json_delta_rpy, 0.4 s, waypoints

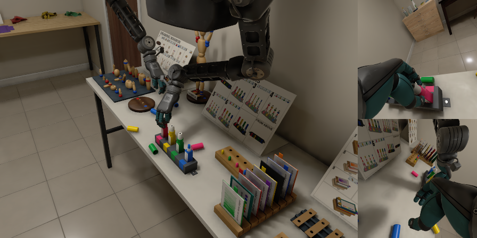R -80 -271 961, 0 0 -100, 26 96 0, 40, tips 15 19 124, 24 74 125, 6 75 125, -10 40 66. L 47 -79 911, 0 0 -100, -94 -34 0, 23, tips 15 -27 124, 24 -65 125, 6 -65 126, -10 -40 66. Base. Camera 683 706 1585, -57 -62 -54, -74 67 1

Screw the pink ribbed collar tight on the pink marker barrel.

{"right": {"position": {"x": 0.1, "y": 0.1, "z": 0.0}, "thumb": {"thumb_x": -0.3, "thumb_y": 0.3, "thumb_z": -0.1}, "index": {"index_x": -0.1, "index_y": 0.8, "index_z": 0.1}, "middle": {"middle_x": 0.0, "middle_y": -0.1, "middle_z": 0.0}, "ring": {"ring_x": 0.0, "ring_y": 0.8, "ring_z": -0.7}}, "left": {"position": {"x": -0.3, "y": 0.0, "z": -0.4}, "rotation": {"roll": 0.0, "pitch": 0.0, "yaw": -11.8}, "grip": 0.06, "thumb": {"thumb_x": 0.6, "thumb_y": -5.8, "thumb_z": -0.8}, "index": {"index_x": 0.0, "index_y": 3.9, "index_z": 0.0}, "middle": {"middle_x": 0.1, "middle_y": 5.8, "middle_z": -1.7}, "ring": {"ring_x": 0.0, "ring_y": 0.0, "ring_z": 0.1}}}
